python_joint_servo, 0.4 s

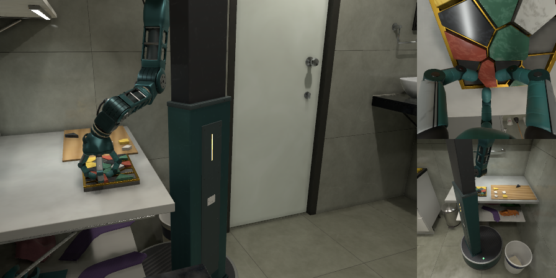R joints -113 8 77 -39 -83 -88, 4 349 22, -4 2 -100, -90 -43 3, 34, tips 0 -26 136, 23 13 136, -21 12 136. Torso joints 810. Base. Camera -887 925 470, 59 -75 -29, -78 -62 1
arm.servo_j([-1.966, 0.138, 1.351, -0.676, -1.446, -1.534])
arm.gripper.move(0.034)
arm.move_thumb(0.000, -0.026, 0.136)
arm.move_index(0.023, 0.013, 0.136)
arm.move_middle(-0.021, 0.012, 0.136)
torso.move(0.810)
base.move(0.000, 0.000, 0.000)

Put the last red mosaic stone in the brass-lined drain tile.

arm.servo_j([-1.962, 0.140, 1.348, -0.669, -1.446, -1.540])
arm.gripper.move(0.041)
arm.move_thumb(0.000, -0.029, 0.136)
arm.move_index(0.025, 0.015, 0.136)
arm.move_middle(-0.025, 0.015, 0.136)
